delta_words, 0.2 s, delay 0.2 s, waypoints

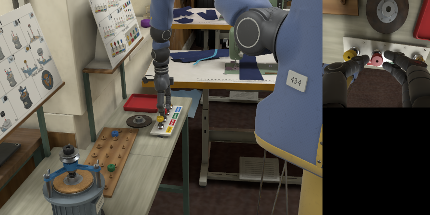R -24 855 1726, 1 100 1, 17 -1 99, 32, tips 0 -28 177, 15 27 178, -15 26 178. Base. Camera 936, -2 44 90, 100 4 0

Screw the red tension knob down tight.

R down 1 tipaway 0 close 3t500503500i500497500m500498500 B500500500
